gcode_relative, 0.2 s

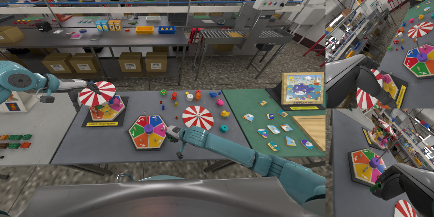R 338 -61 111, 0 0 -100, 79 61 0, 12, tips 15 35 124, 21 63 125, 4 61 125. L 452 331 322, 0 0 -100, -87 50 0, 96, tips 15 12 123, 21 -106 124, 4 -106 125. Base. Camera 104 -3 699, 61 -2 -79, -3 -100 0

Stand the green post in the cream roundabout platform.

T1 G91 G1 X3.4 Y47.1 Z4.1 A0.0 B0.0 C0.0 S0.0
